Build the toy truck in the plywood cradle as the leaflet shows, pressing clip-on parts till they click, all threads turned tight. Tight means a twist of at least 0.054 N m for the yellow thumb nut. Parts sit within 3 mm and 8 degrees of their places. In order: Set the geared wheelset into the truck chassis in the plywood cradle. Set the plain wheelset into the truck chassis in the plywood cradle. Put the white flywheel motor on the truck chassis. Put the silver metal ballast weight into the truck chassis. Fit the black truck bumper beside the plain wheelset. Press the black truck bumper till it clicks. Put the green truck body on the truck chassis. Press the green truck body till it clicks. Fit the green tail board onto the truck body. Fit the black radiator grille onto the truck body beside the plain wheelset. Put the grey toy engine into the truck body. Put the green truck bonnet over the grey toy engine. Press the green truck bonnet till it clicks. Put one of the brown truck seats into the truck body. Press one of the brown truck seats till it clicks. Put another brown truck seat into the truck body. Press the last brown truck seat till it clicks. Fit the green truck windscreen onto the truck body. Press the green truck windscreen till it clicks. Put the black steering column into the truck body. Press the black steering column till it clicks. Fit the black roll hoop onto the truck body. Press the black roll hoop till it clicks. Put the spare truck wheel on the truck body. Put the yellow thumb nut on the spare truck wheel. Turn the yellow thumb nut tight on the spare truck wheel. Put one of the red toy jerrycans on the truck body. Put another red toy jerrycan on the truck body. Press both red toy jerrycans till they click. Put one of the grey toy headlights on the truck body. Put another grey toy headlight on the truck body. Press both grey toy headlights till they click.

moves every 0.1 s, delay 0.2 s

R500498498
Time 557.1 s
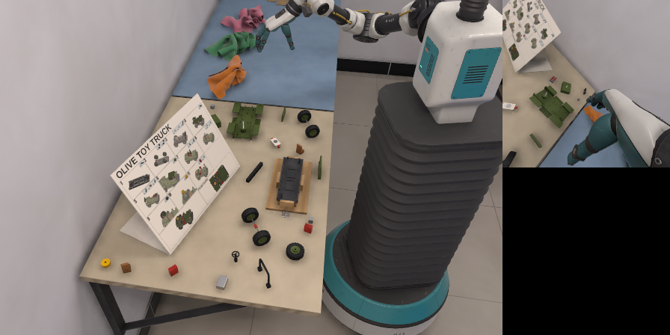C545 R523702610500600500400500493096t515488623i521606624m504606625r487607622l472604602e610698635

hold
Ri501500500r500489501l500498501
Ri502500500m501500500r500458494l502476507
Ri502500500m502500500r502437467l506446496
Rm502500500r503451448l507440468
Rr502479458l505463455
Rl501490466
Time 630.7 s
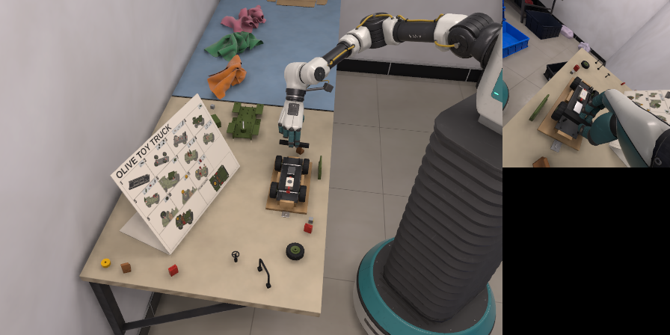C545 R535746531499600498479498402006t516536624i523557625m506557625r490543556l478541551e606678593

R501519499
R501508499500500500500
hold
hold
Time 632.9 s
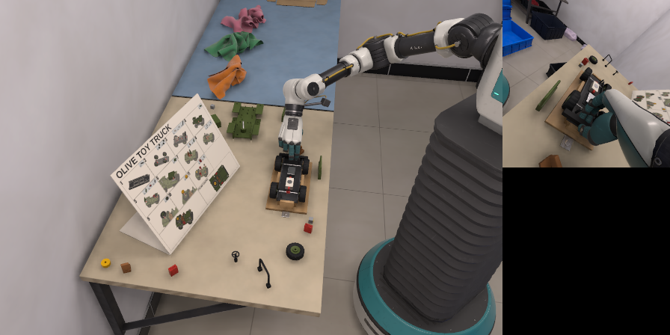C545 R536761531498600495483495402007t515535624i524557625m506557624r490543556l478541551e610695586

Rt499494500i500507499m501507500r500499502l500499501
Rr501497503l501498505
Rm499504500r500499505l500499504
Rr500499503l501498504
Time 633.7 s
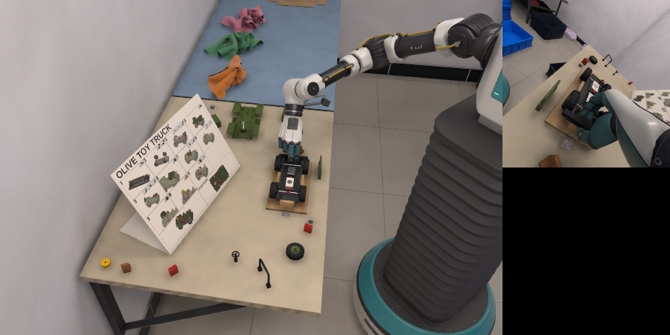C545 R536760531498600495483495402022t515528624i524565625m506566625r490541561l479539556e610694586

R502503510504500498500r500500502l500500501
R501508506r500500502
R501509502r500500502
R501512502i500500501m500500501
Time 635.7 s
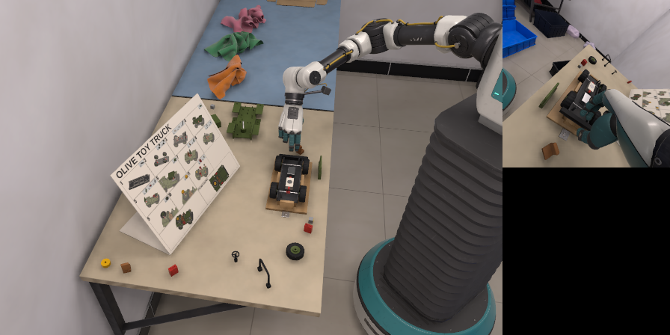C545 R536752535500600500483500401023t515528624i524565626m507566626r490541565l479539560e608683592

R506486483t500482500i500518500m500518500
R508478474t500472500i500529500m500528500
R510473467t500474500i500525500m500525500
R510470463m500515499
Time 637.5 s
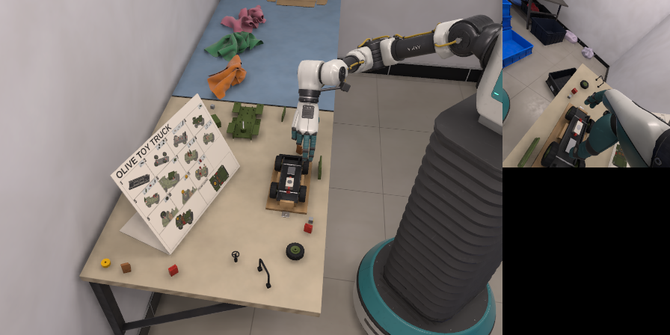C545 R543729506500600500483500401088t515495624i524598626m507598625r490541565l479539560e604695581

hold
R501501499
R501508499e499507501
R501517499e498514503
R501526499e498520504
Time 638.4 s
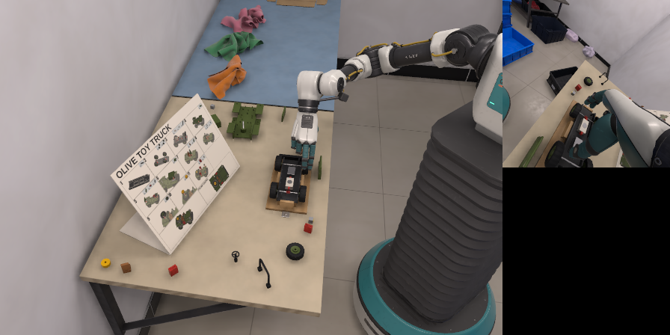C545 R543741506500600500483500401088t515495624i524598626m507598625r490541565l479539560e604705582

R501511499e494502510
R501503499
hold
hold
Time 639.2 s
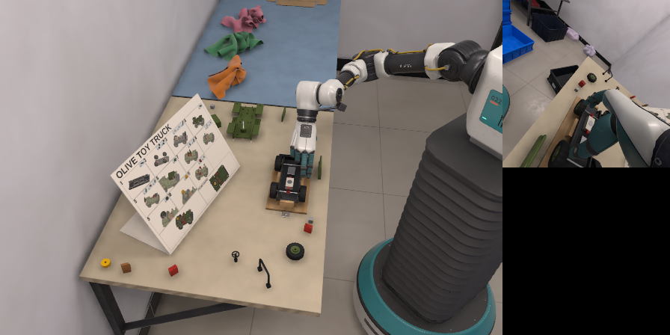C545 R543747506500600500483500401088t515495624i524598626m507598625r490541565l479539560e602707584

R496475493500508501500
R490482484500514500500
R486490476499518500500
R484496474500520500500
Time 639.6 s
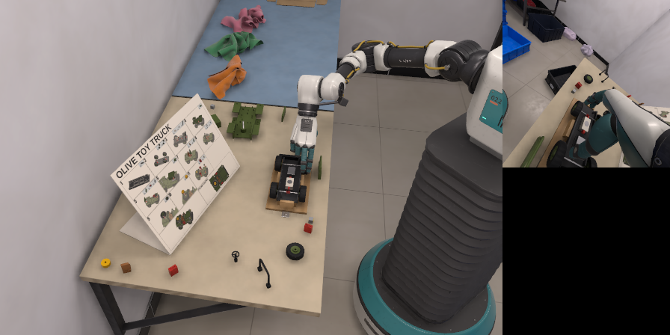C545 R542740505500600500476500403088t515495624i524598626m507598625r490541565l479539560e600706583

R484499474500520500500
R484499473501520501500
R484499474501520501500
R485499473501520500500
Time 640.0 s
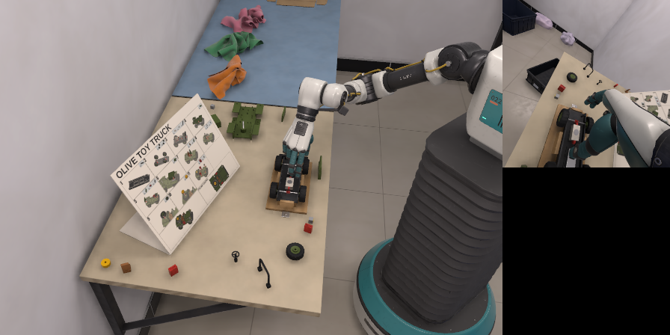C545 R536738496500600499453499412088t515495624i524598626m507598625r490541565l479539560e600723566

R484499475501520500500
R484499480501519501500
R483499495501519501500
R481500513501519501500
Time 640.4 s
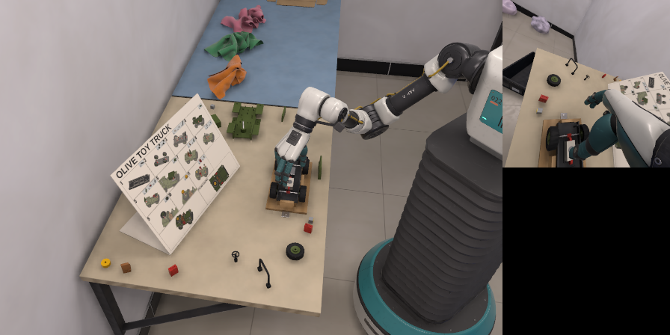C545 R528738485500600499428500430088t515495624i524598626m507598625r490541565l479539560e600736533

R480500533500517501500
R482501547500514501500
R483500553500512500500
R483500553500512500500
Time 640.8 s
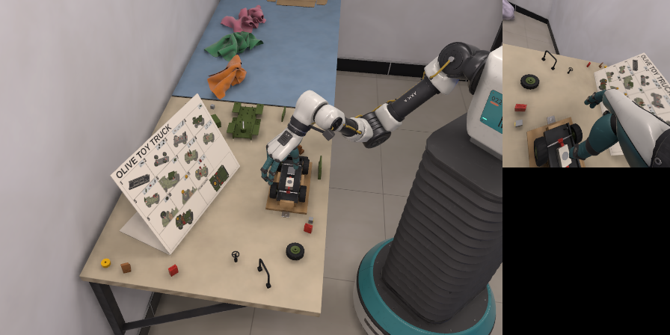C545 R521739490500600500415500448088t515495624i524598626m507598625r490541565l479539560e599735535

R483499552500512500500
R483500552500512500500
R483499553500512500500
R483500553500512501500
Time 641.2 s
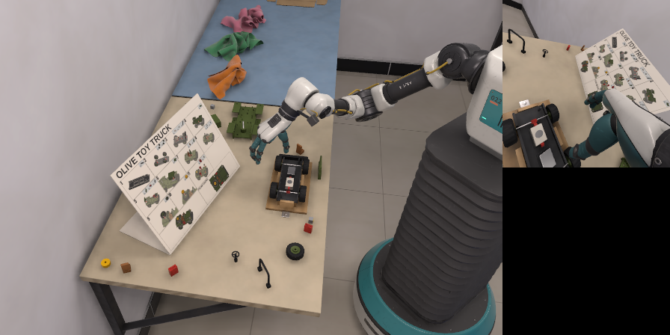C545 R514739512500600500407500463088t515495624i524598626m507598625r490541565l479539560e598726559

R483499553501512501500
R483499552501512500500
R483499553500512500500
R483500552500511500500
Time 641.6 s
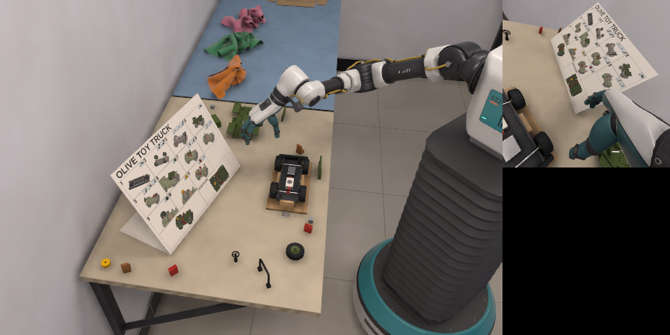C545 R506740536500600500402500482088t515495624i524598626m507598625r490541565l479539560e599708581

R483499553500512501500
R482499553500512501500
R483499553501512500500
R484502551500512500500
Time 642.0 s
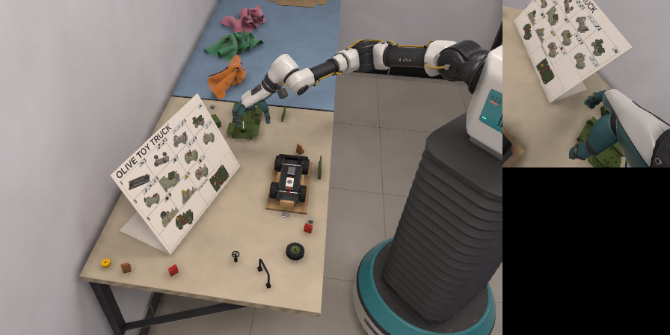C545 R500740555500600500400500496088t515495624i524598626m507598625r490541565l479539560e600697588

R487513542500510500500
R491525532501507501500
R496531516
R500527505501501500500
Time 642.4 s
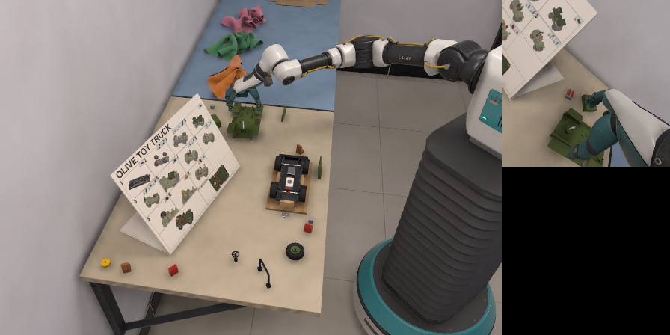C545 R493742576500600499401500512088t515495624i524598626m507598625r490541565l479539560e599696587

R502515498
R502505498
hold
hold
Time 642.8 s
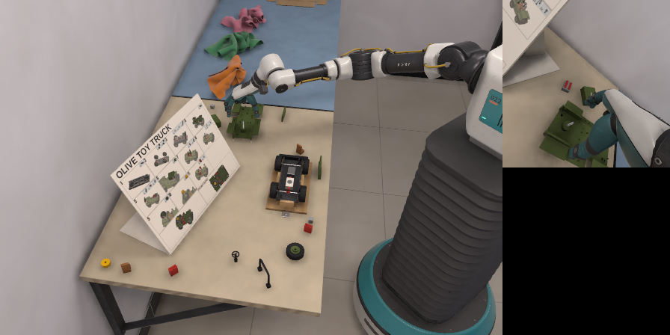C545 R492753580500600500401500515088t515495624i524598626m507598625r490541565l479539560e598705582

hold
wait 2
R503497500
hold
hold
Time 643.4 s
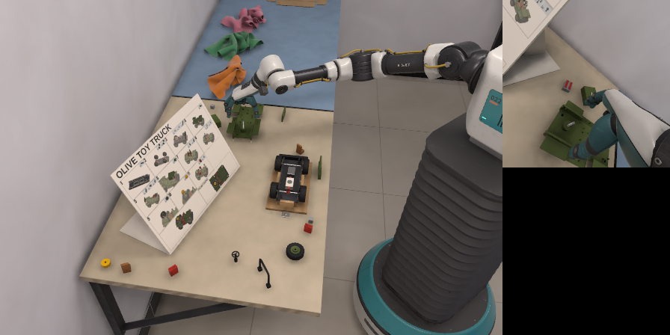C545 R492754580500600500401500515088t515495624i524598626m507598625r490541565l479539560e598705582

hold
R502504499
R503512499500501500500
R503517498
R502517499
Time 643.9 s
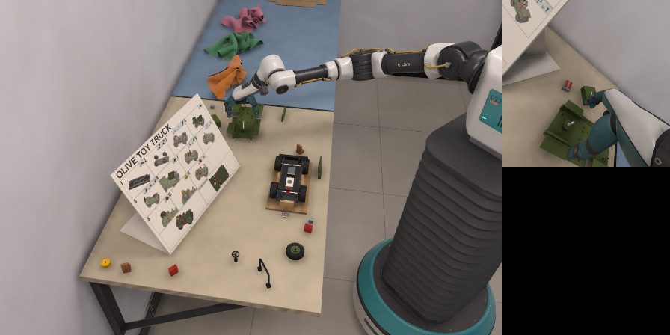C545 R492754580500600500401500515088t515495624i524598626m507598625r490541565l479539560e598705582

R501515499500500501500
R502514500
R502509499
hold
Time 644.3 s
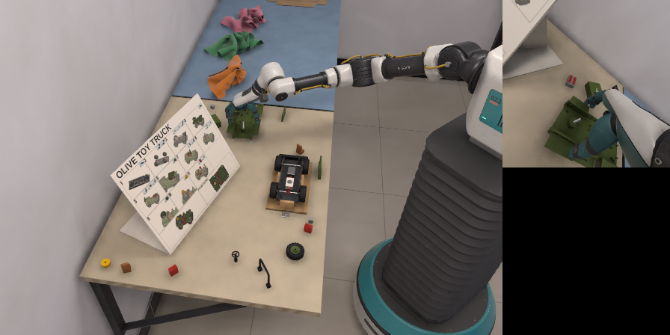C545 R493761580500600500401500516088t515495624i524598626m507598625r490541565l479539560e598710579

hold
Rt500505500i500497500m500494501
hold
Rt500505500i500497499
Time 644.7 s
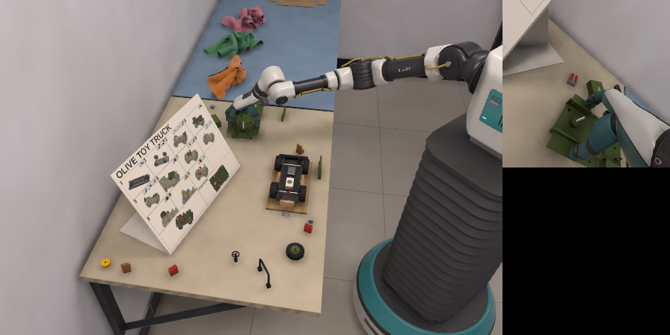C545 R493764580499600500401499516088t515495624i524598626m506598625r490541565l479539560e599711578

Rt500505500i500497499m500495500
R503500500t500505500i500496500m500495500
Rt500505500i500494500m500495500
Rt500505500i500494500m500495500
Rt500501500i500495500m500495500
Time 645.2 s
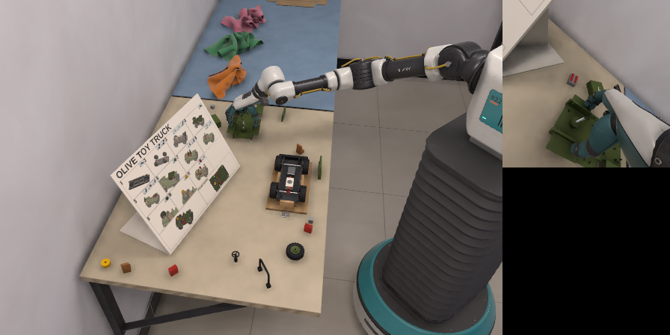C545 R493764580499600500401499516076t515502624i524591625m506594625r490541565l479539560e599711578

Ri500494500m500495500
Ri500499500m500495500
Rt500501500m500495500
Rm500495500
Rm500495500
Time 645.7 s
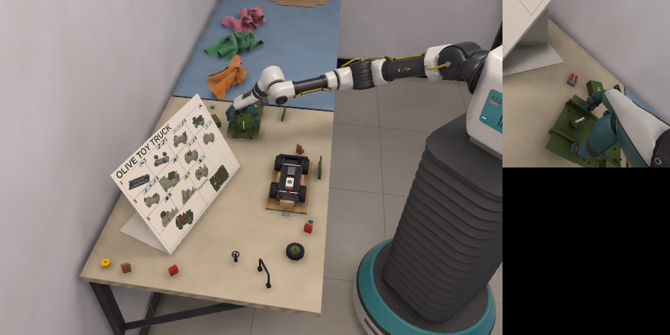C545 R492764580499600500401499516072t515501624i524587625m506590625r490541565l479539560e599711578

Rm500495500
hold
Rm500495500
Rt500506500i500497500m500498500
Rt501518500i499492500m500493500r500500498l500500498
Rt501529499i499486500m500488499r500500497l501500497
Rt502532497i499485499m500485498r500500497
R502498500t502532497i499484499m499485498r500500497l501501497
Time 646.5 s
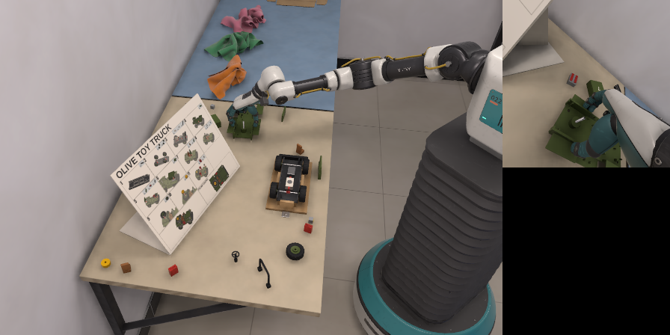C545 R493764580499600500401499516068t515503624i524586625m506586625r490541564l478539559e599711578

R502489499r500500497
R502478499l500500498
R501469500r500500497l500500498
R502470500
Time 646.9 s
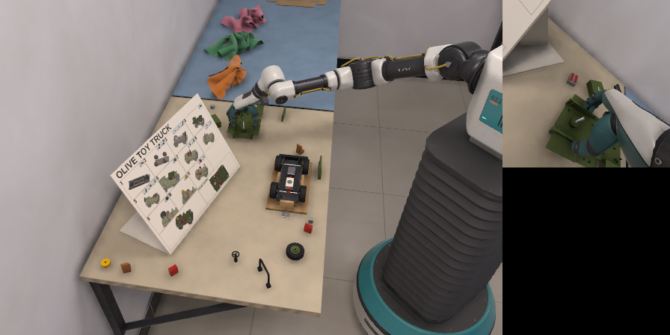C545 R493762580500600500401500516066t515504624i524585625m506586625r490541560l479540555e599709580

R502480499t501532496m500485497r500501497l500501498
R502491499
hold
Rr499501499l500501499
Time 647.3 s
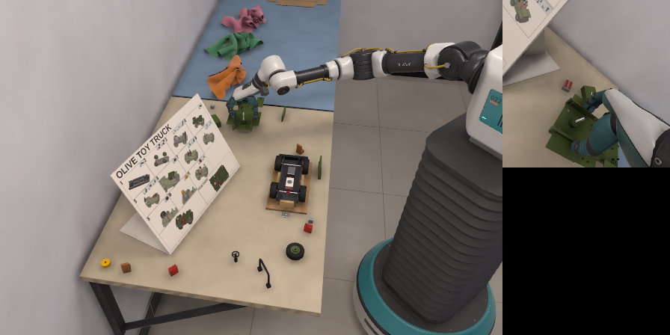C545 R493753580500600500401500516066t515504624i524585625m506586625r490541557l479541553e599704583

hold
R502491500
R502479500
R502464497
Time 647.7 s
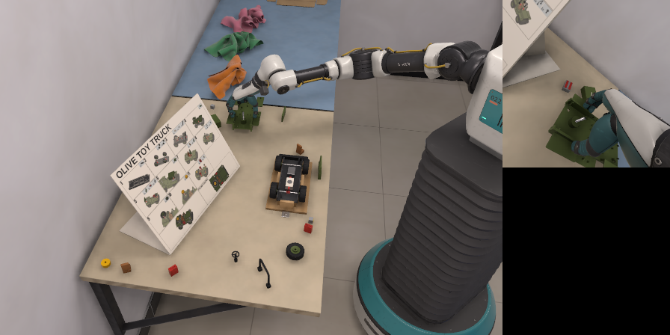C545 R493753580500600500401500516066t515505624i524585625m506586625r490542556l478542552e599704583

R504453492
R507455480
R510467463501500500500
R513484449
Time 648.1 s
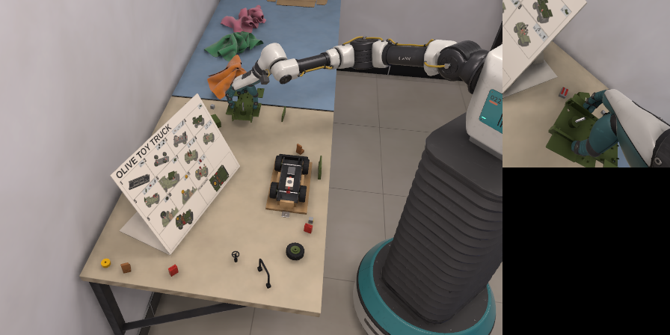C545 R493737576499600500401499516066t515505624i524585625m506586625r490542556l478542552e598693588

R513493442501501500500
R513497441
R513498442501501500500
R513498442
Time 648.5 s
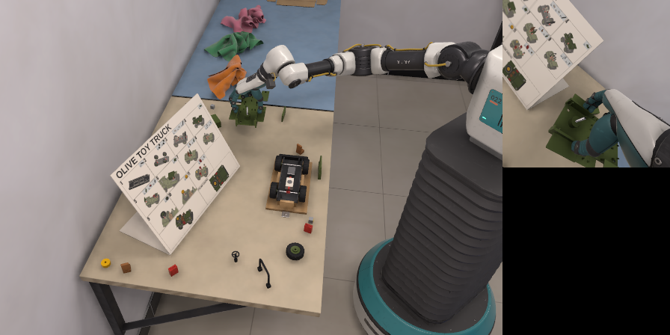C545 R497733558499600501401499517066t515505624i524585625m506586625r490542556l478542552e597701583

R513498442
R513498442501500500500
R513498442502501500500
R513498441
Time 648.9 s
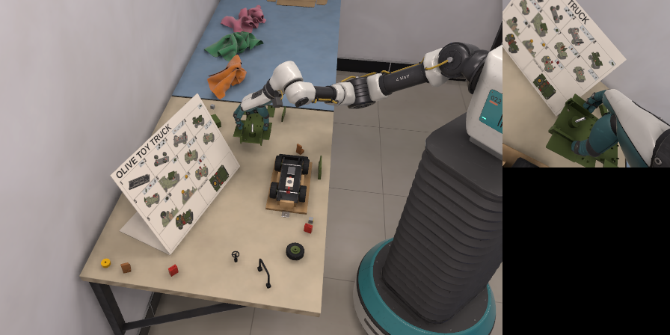C545 R501733535499600502402499517066t515505624i524585625m506586625r490542556l478542552e593719561

R513498442
R513502446501500500500
R512507450501501500500
R509514462501501500500
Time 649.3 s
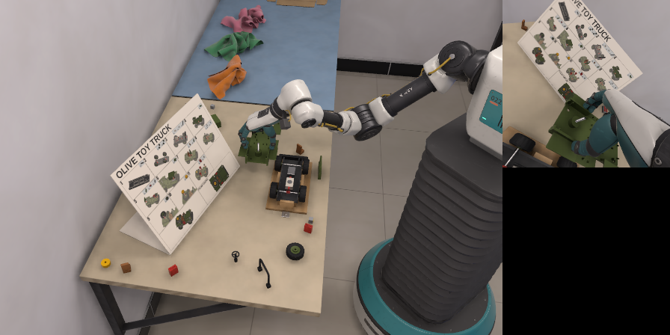C545 R505733511499600503402499518066t515505624i524585625m506586625r490542556l478542552e592728533

R505520480
R502519496
R501511501
hold
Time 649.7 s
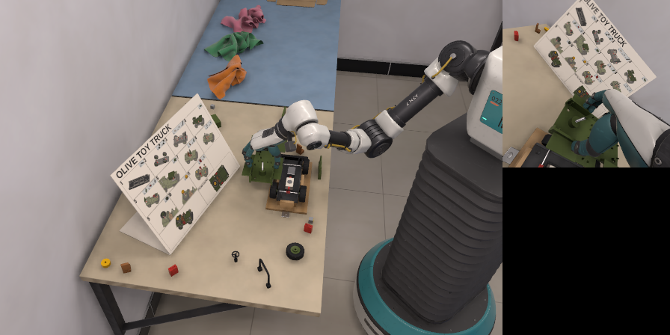C545 R507740498499600505402498519066t515505624i524585625m506586625r490542556l478542552e596731517

hold
hold
R509498499
R516498498
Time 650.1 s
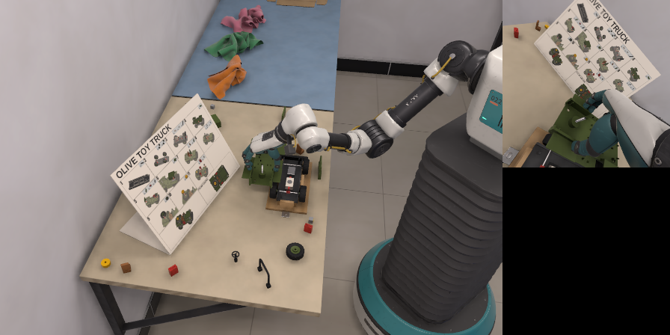C545 R507742498499600504402498519066t515505624i524585625m506586625r490542556l478542552e597732517

R521498497
R521498496
R521499496501500500500
R520499497
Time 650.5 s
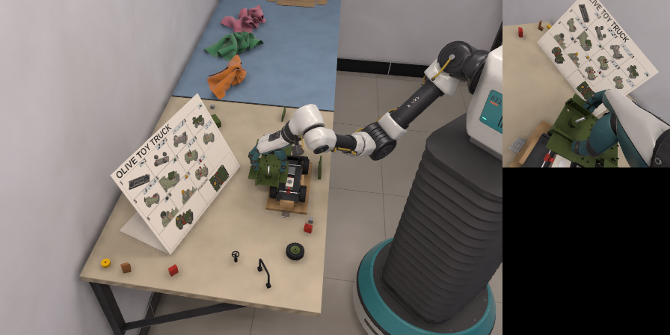C545 R514742497499600504402498519066t515505624i524585625m506586625r490542556l478542552e601736517

R520498497
R520498497
R521499496
R520500497
